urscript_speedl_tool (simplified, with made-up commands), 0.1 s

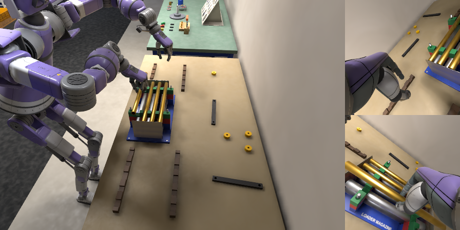R -150 621 835, 0 100 0, 100 0 -8, 6, tips 15 31 124, 16 60 125, 7 45 63, -10 43 55. L -45 597 1096, 0 100 0, -87 0 50, 19, tips 15 -23 124, 15 -71 126, 7 -44 74, -10 -40 66. Base. Camera 784, 0 68 73, 100 0 0

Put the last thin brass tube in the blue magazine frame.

right: speedl(in_tool([0.000, 0.000, 0.080, 0.00, 0.00, 0.00]), a=5)
right: rq_move(255)
right: set_thumb([0.000, 0.000, 0.000])
right: set_index([0.000, 0.000, 0.000])
right: set_middle([0.000, 0.000, 0.000])
right: set_ring([0.000, 0.000, 0.000])
left: speedl(in_tool([0.000, 0.000, 0.000, 0.00, 0.00, 0.00]), a=5)
left: rq_move(205)
left: set_thumb([0.000, 0.000, 0.000])
left: set_index([0.000, 0.000, 0.000])
left: set_middle([0.000, 0.000, 0.000])
left: set_ring([0.000, 0.000, 0.000])
set_base([0.000, 0.000, 0.00])
